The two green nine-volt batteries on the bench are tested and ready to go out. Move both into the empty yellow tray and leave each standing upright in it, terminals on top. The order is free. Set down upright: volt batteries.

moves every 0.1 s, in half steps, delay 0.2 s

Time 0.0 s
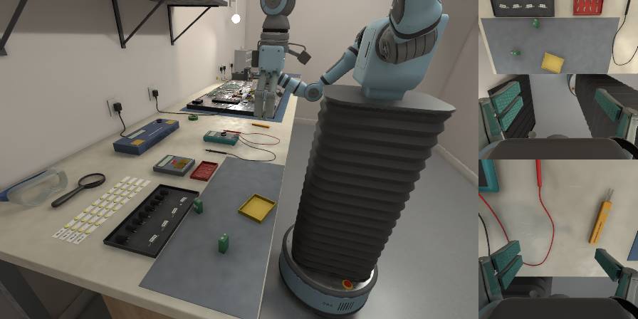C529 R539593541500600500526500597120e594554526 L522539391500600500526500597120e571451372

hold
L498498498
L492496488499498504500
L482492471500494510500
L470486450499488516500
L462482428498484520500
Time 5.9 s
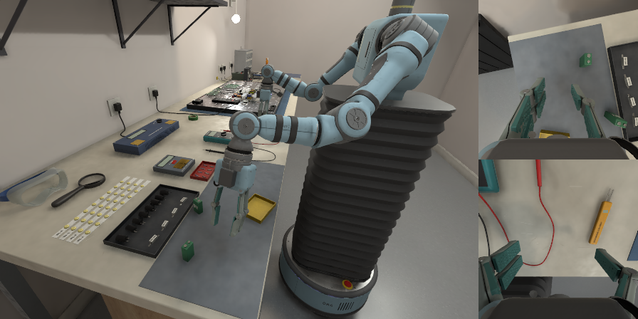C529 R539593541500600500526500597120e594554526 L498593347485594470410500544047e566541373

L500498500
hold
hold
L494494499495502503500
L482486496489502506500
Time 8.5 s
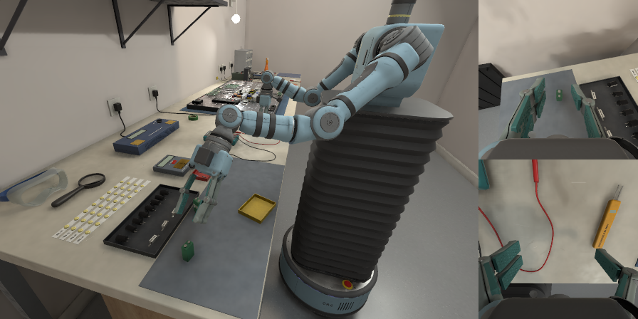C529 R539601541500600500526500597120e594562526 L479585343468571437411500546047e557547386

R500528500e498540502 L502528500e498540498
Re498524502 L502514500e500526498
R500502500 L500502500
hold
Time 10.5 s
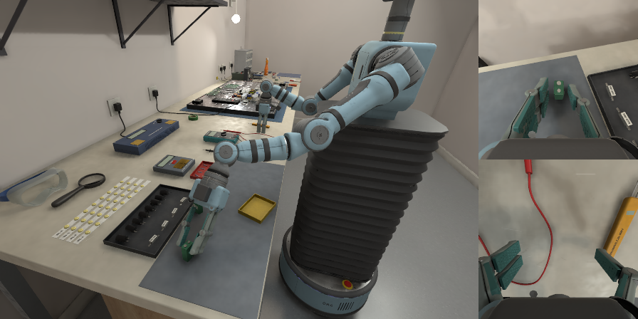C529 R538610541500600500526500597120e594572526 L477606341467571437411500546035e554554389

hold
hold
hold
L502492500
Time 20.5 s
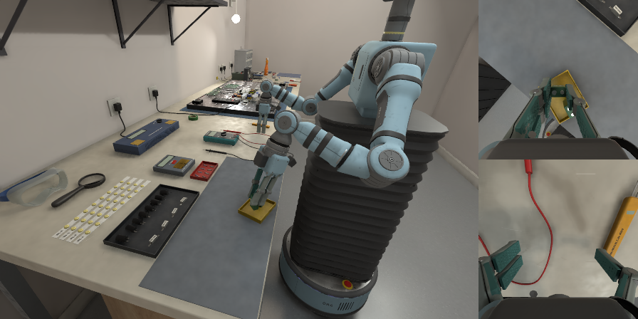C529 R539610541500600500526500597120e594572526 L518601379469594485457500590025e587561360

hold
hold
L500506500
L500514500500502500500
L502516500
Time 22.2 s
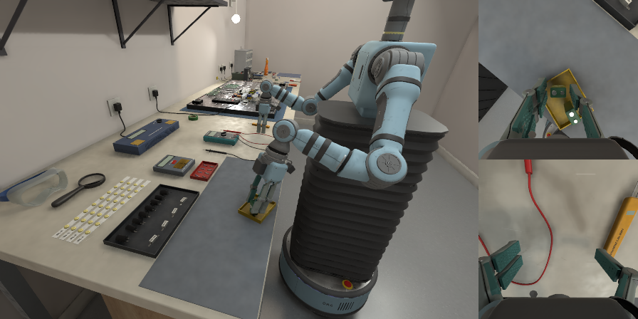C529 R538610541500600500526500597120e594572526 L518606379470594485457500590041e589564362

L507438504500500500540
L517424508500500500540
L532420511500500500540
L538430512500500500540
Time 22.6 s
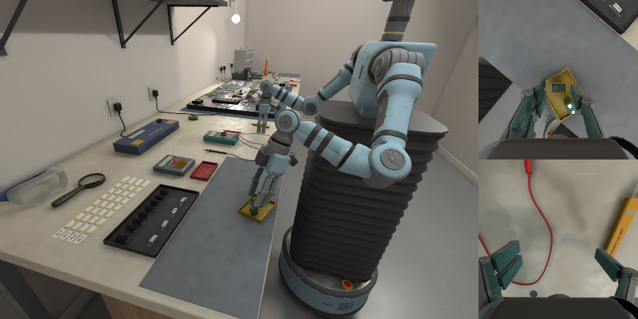C529 R538610541500600500526500597120e594572526 L519598379469594485457500590052e587560359

L538442512500500498531
L531460509
L519474506
L510486502
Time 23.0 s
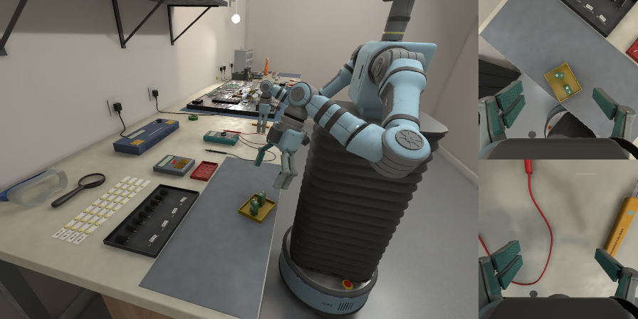C529 R539610541500600500526500597120e594572526 L526583382468594484457500590120e586546350

L504494501
hold
hold
hold
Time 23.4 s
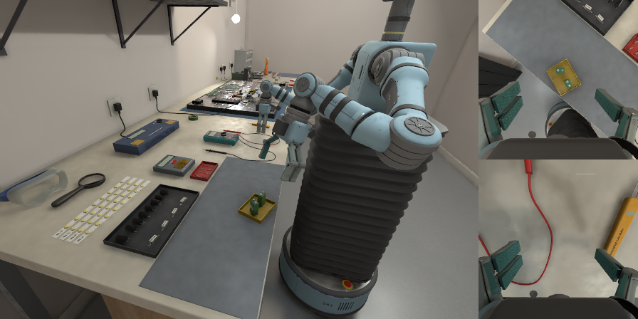C529 R538610541500600500526500597120e594572526 L529579383469594485457501590120e585541348

hold
hold
hold
hold
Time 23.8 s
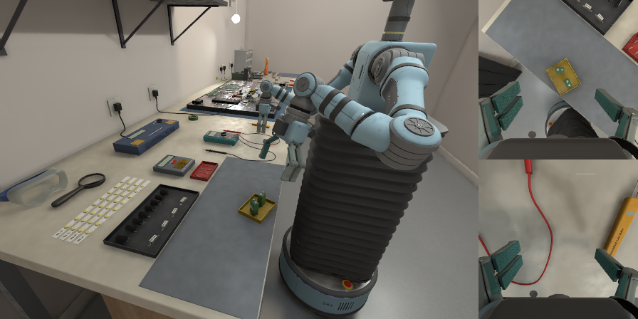C529 R538610541500600500526500597120e594572526 L529579383469594485457500590120e585541348

hold
hold
hold
hold
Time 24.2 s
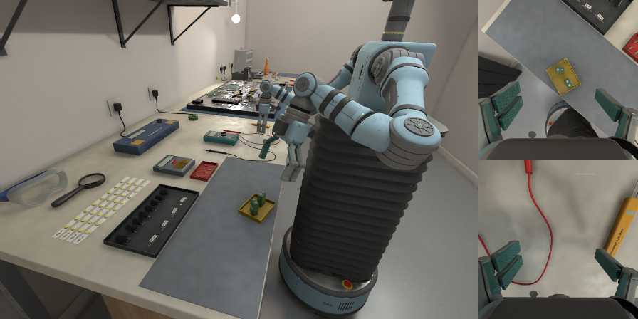C529 R538610541500600500526500597120e594572526 L529579383469594485457500590120e585541348

done
